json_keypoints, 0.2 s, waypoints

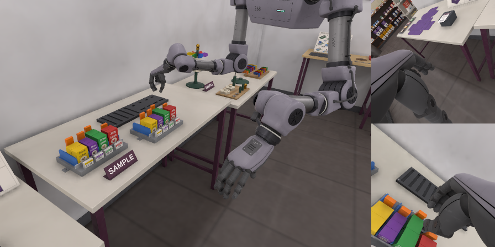R 422 -329 229, 1 -1 -100, 51 -86 2, 22, tips 15 28 124, 22 65 125, 5 65 125, -11 40 66, -27 38 59. L 487 386 220, 0 0 -100, -100 0 0, 96, tips 15 12 123, 26 -105 124, 5 -106 125, -16 -106 122, -40 -102 103. Base. Camera 863 748 660, -44 -76 -47, -88 48 4
{"right": {"points": [420.5, -327.2, 348.8, 410.8, -310.6, 228.5, 432.4, -346.8, 229.1], "thumb": [14.7, 28.0, 123.9], "index": [22.1, 65.0, 125.2], "middle": [5.0, 65.4, 125.0], "ring": [-11.3, 40.0, 65.7], "little": [-27.0, 37.6, 59.2]}, "left": {"points": [487.1, 386.2, 339.6, 429.1, 386.2, 219.6, 545.1, 386.2, 219.6], "thumb": [15.0, 12.0, 123.1], "index": [25.9, -105.4, 124.4], "middle": [5.0, -106.2, 125.3], "ring": [-16.1, -106.3, 121.7], "little": [-39.7, -102.0, 103.2]}, "base": [0.0, 0.0, 0.000]}

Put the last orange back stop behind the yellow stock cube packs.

{"done": true}
